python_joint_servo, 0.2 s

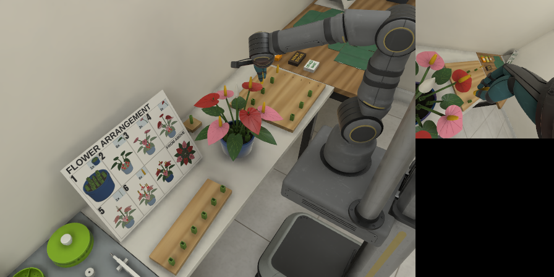R joints -30 -11 -16 124 -46 69 94, 388 -37 307, -5 -8 -100, 46 -89 5, 2, tips 13 31 104, 18 46 105, 4 46 106. Torso joints 576. Base. Camera -40 738 980, 45 -51 -74, -79 -60 -7
arm.servo_j([-0.530, -0.189, -0.274, 2.157, -0.809, 1.204, 1.646])
arm.gripper.move(0.002)
arm.move_thumb(0.013, 0.031, 0.104)
arm.move_index(0.018, 0.046, 0.105)
arm.move_middle(0.004, 0.046, 0.106)
torso.move(0.576)
base.move(0.000, 0.000, 0.000)

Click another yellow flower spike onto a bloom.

arm.servo_j([-0.621, -0.125, -0.132, 2.133, -0.733, 1.307, 1.845])
arm.gripper.move(0.000)
arm.move_thumb(0.013, 0.038, 0.102)
arm.move_index(0.017, 0.041, 0.103)
arm.move_middle(0.004, 0.042, 0.104)
